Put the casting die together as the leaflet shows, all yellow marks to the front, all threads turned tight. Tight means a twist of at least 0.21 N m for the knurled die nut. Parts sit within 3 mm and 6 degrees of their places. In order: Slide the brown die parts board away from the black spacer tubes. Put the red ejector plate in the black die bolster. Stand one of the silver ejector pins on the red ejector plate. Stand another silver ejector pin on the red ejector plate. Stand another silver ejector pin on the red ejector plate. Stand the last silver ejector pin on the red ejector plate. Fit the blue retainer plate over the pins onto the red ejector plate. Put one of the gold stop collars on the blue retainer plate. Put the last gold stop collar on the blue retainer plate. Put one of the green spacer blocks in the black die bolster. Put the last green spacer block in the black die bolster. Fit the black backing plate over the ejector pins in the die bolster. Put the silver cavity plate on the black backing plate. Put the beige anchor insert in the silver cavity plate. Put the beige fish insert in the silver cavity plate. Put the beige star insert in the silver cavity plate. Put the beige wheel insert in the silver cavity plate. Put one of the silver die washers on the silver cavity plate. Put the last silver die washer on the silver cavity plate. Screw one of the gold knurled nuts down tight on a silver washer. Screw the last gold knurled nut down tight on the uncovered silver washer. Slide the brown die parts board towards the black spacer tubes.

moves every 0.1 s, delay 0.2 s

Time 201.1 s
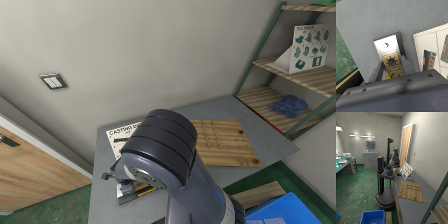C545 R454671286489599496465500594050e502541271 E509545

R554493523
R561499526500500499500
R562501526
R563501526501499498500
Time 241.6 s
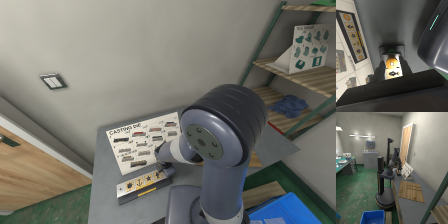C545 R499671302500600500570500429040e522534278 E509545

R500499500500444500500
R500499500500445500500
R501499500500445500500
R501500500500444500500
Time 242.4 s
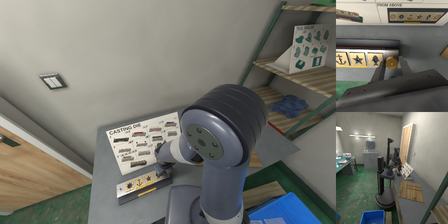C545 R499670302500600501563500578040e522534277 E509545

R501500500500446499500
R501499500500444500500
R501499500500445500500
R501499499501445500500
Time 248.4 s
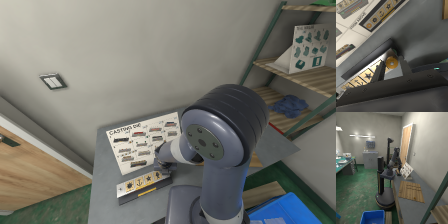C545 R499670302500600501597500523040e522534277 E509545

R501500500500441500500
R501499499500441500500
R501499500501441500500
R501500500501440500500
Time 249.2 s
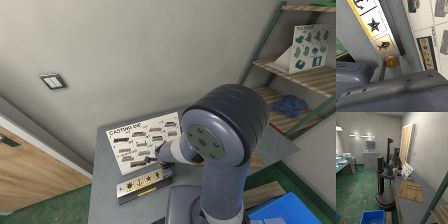C545 R499670302500600500456500590040e522534277 E509545

R500500500500440500500
R501499499501441500500
R501499500501441500500
R501500500500442500500
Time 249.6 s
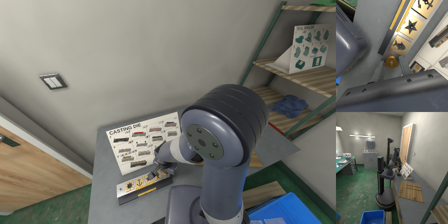C545 R499670302500600501402500521040e522534277 E509545

R501500500500446500500
R501499500500465500500
R501499499500488500500
hold
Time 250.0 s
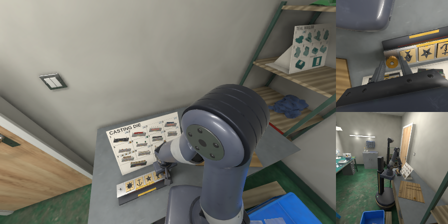C545 R499670302500600500413500450040e522534277 E509545

hold
R501500500500525500460
R501500500500550500500
R501500500500559501500
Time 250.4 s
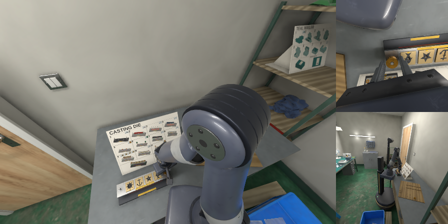C545 R499670302500600500408500462035e522534277 E509545

R501500500500559501500
R501500500500559500500
R501500500500560501500
R501500500500560501500
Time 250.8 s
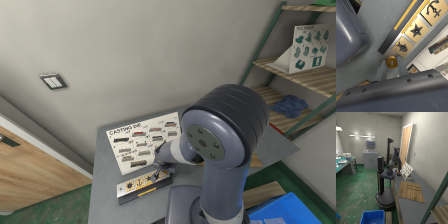C545 R499670302500600501412500548029e522534277 E509545

R501500500500560501500
R501499500500559501500
R501499500500559501500
R501499500500560501500
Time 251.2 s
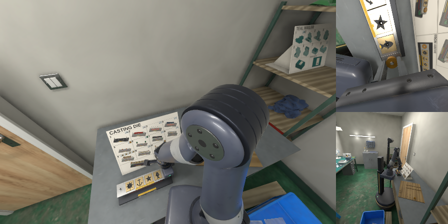C545 R499670302500600501483499598029e522534277 E509545

R501499500500558501500
R501500500500558501500
R501500500500559501500
R501500500500560501500
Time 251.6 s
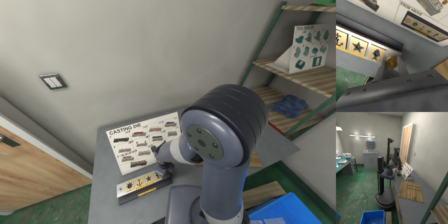C545 R499670302501600500566499575029e522534278 E509545

R501500500500559501500
R501500500500560501500
R501500500500560501500
R501500500500560501500
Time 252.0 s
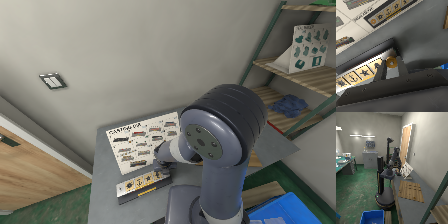C545 R499670302501600500600499495029e522534278 E509545

R501500500501560501500
R501500500501560501500
R501500500500559501500
R501500500500559501500
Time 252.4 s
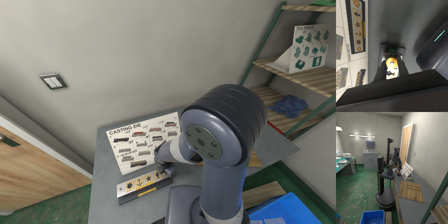C545 R499670302501600500558500418029e522534278 E509545

R501500500501558501500
R501500500501559501500
R501500500500555500500
R501499500500535500500
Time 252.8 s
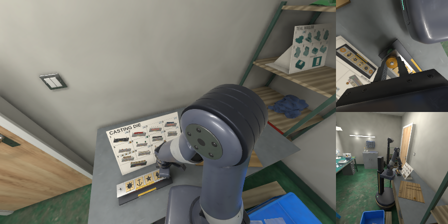C545 R499671302500600500472500404029e522534278 E509545

hold
hold
hold
R501499500500475500511
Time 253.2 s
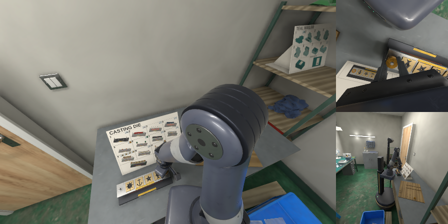C545 R499671302500600500444500417029e522534278 E509545

R501499500500450500500
R501499500501442500500
R501500500501441500500
R501500499500440500500
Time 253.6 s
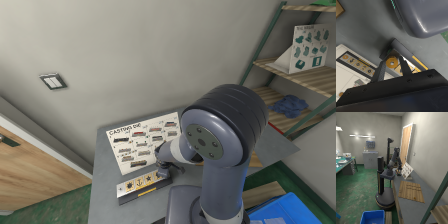C545 R499670302500600500500500400040e522534278 E509545

R501500500500442500500
R501499500500441500500
R501499500500440499500
R501500500500440499500
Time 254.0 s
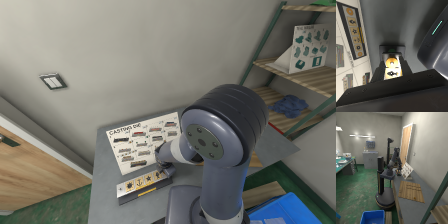C545 R499670302500600500578500438040e522534278 E509545

R500500499500440500500
R500499500500441500500
R501499500500442500500
R501500500500441500500
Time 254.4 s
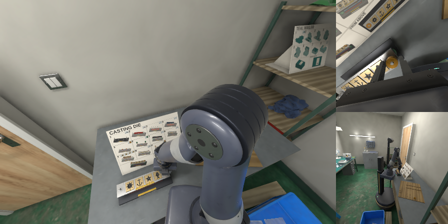C545 R499670302500600500597500523040e522534278 E509545

R501500500501441500500
R501500499501440500500
R501499499500440500500
R501499500500441500500
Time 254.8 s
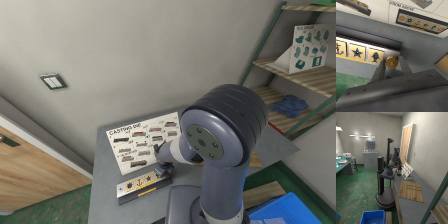C545 R499670302500600501543499590040e522534277 E509545

R501500500500441500500
R501500500500442499500
R501499500501441499500
R501499500501441500500
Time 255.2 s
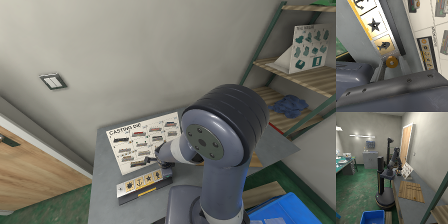C545 R499670302500600500456500590040e522534278 E509545

R501500500500441500500
R501500500500441500500
R500499499500441500500
R501499499500442500500
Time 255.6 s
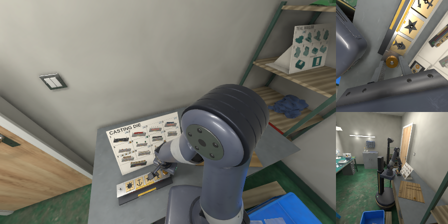C545 R499670302500600500402500521040e522534278 E509545

R501500500500445500500
R501500500500466500500
hold
hold
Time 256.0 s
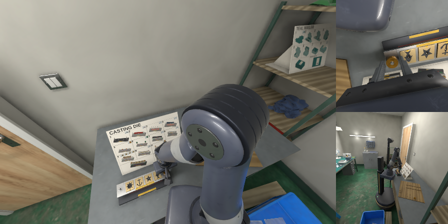C545 R499670302500600500413500450040e522534278 E509545

R501499500500500500500
hold
R501500500501504500460
R501500500500525500500
R501500499500547501500
R501500500500557501500
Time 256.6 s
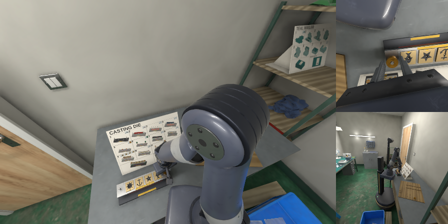C545 R499670302500600501410500456034e522534278 E509545

R501500500500560500500
R501500500500559500500
R501500500500560501500
R501500500500559501500
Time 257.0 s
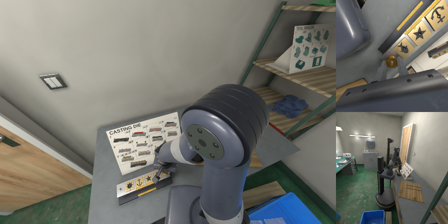C545 R499670302500600501407500538029e522534278 E509545

R501500500500559501500
R501500500500559501500
R501500500500559501500
R501500500500560501500
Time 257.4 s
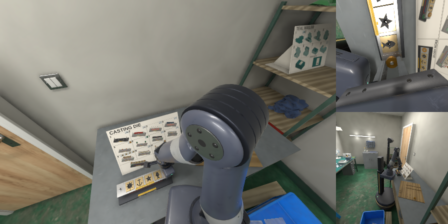C545 R499670302500600501472499596029e522534278 E509545

R501500500500560501500
R501500500500560501500
R501500500500559501500
R501500500500560501500
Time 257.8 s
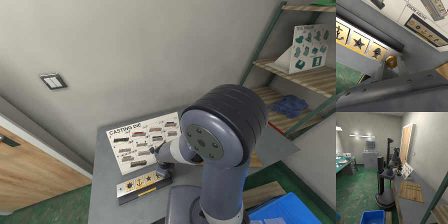C545 R499670302500600501558499582029e522534278 E509545

R501500500500561501500
R501500500500560501500
R501500500500560501500
R501500500500559501500
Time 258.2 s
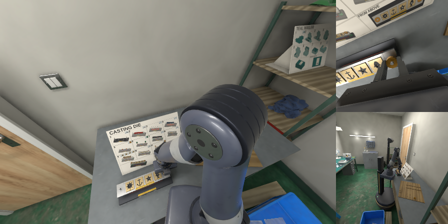C545 R499670302501600500600499505029e522534278 E509545

R501500500500560501500
R501500500500559501500
R501500500501559501500
R501500500501560501500
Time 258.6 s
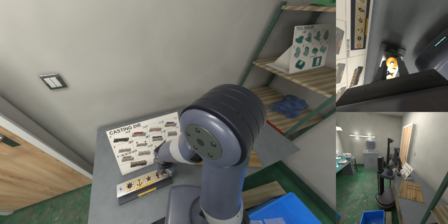C545 R499671302501600500567499425029e522534278 E509545

R501500500501559501500
R501500500500559501500
R501500500500555500500
R501500500500534500500
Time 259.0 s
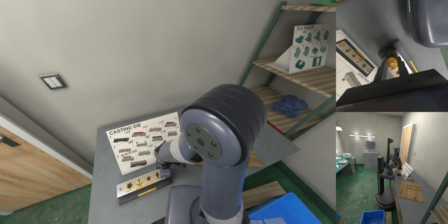C545 R499671302500600500482500402029e522534278 E509545

hold
hold
hold
R501500500500475500511
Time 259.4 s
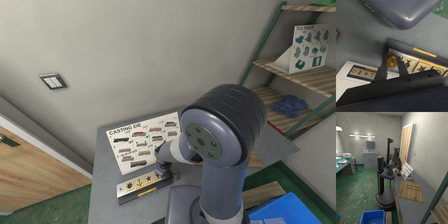C545 R499671302500600500444500417029e522534278 E509545

R501500500501450500500
R501500500501442500500
R501499500500441500500
R501499500500442500500
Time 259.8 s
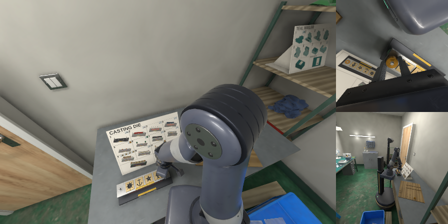C545 R499671302500600501489501401040e522534278 E509545

R501499500500440500500
R501500499500440500500
R501500500500441500500
R501500500501441499500
